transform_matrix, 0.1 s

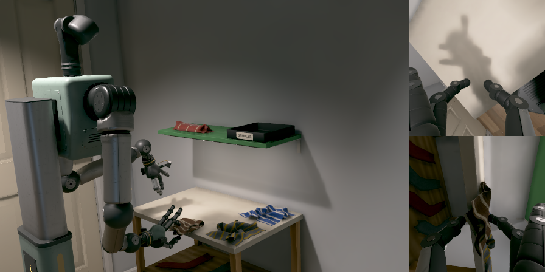R 405 -69 -2, 99 3 -13, 13 1 99, 40, tips 0 -30 145, 23 100 131, 0 28 146, -23 98 133. L 519 188 103, 34 0 -94, -71 -65 -26, 25, tips 0 22 145, 23 -103 129, 0 -20 147, -23 -103 129. Base. Camera -614 -1416 701, 66 73 -18, 74 -67 -6
right matrix: -0.029 0.133 0.991 0.405 1.000 0.006 0.028 -0.069 -0.003 0.991 -0.133 -0.002; gripper: 0.040; thumb: 0.000 -0.030 0.145; index: 0.023 0.100 0.131; middle: 0.000 0.028 0.146; ring: -0.023 0.098 0.133
left matrix: 0.613 -0.712 0.342 0.519 -0.758 -0.652 0.002 0.188 0.221 -0.261 -0.940 0.103; gripper: 0.025; thumb: 0.000 0.022 0.145; index: 0.023 -0.103 0.129; middle: 0.000 -0.020 0.147; ring: -0.023 -0.103 0.129
base: 0.000 0.000 0.000

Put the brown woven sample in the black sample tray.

right matrix: -0.029 0.133 0.991 0.405 1.000 0.007 0.028 -0.069 -0.003 0.991 -0.133 -0.002; gripper: 0.030; thumb: 0.000 -0.024 0.145; index: 0.023 0.103 0.129; middle: 0.000 0.023 0.146; ring: -0.023 0.102 0.129
left matrix: 0.613 -0.712 0.342 0.520 -0.758 -0.652 0.002 0.189 0.222 -0.261 -0.940 0.103; gripper: 0.024; thumb: 0.000 0.023 0.146; middle: 0.000 -0.020 0.146
